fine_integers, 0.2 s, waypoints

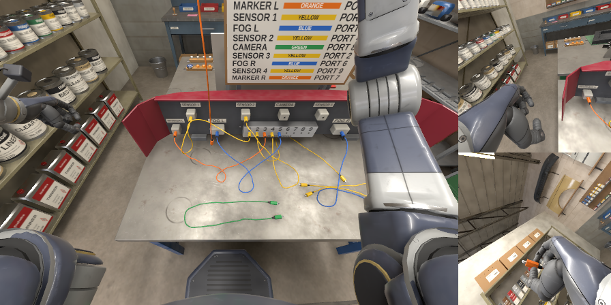R 499 68 1623, -17 95 25, 94 8 33, 2, tips 17 34 106, 18 57 109, 7 45 62, -10 43 55, -22 42 50. L 473 447 1104, 19 -33 -93, -87 -50 0, 15, tips 18 -26 106, 17 -69 107, 6 -44 74, -10 -41 66, -22 -40 59. Base. Head 0 52. Camera 108 2 1435, 61 0 -79, 0 -100 0
49901,6810,162319,-7411,-12747,-14590,241,1722,3385,10610,1825,5742,10856,669,4510,6246,-994,4333,5513,-2193,4187,5040,47274,44688,110356,25190,-14544,4923,1521,1762,-2584,10604,1730,-6858,10749,629,-4352,7430,-992,-4059,6614,-2159,-3955,5928,0,0,0,-18,9081

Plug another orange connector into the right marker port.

49981,6771,162341,-7413,-12729,-14606,0,1816,4344,10115,2046,4628,10223,671,4509,6257,-1019,4378,5549,-2131,4108,5086,47305,44681,110347,25192,-14550,4931,1516,1756,-2580,10604,1718,-6926,10756,629,-4354,7441,-1003,-4066,6551,-2117,-3958,5910,2,4,0,-47,9073
